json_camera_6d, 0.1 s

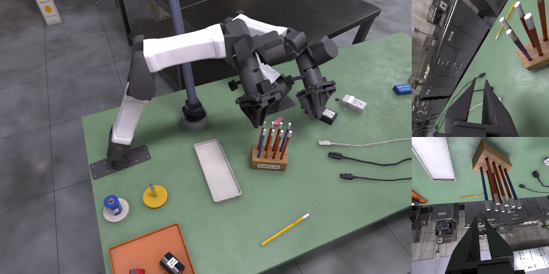R 143 -38 784, 37 90 23, 83 -43 36, 15. L 329 -63 849, 28 96 -8, -50 22 84, 20. Camera 1620, -1 -62 -78
{"right": {"position": [0.143, -0.038, 0.784], "rotation": [-0.421, -0.060, 0.905, 0.830, -0.427, 0.358], "gripper": 0.015}, "left": {"position": [0.329, -0.063, 0.849], "rotation": [-0.820, 0.200, -0.536, -0.496, 0.218, 0.840], "gripper": 0.020}}

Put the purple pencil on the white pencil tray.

{"right": {"position": [0.103, -0.029, 0.775], "rotation": [-0.412, -0.061, 0.909, 0.838, -0.417, 0.352], "gripper": 0.015}, "left": {"position": [0.319, -0.066, 0.839], "rotation": [-0.907, 0.212, -0.363, -0.335, 0.158, 0.929], "gripper": 0.020}}
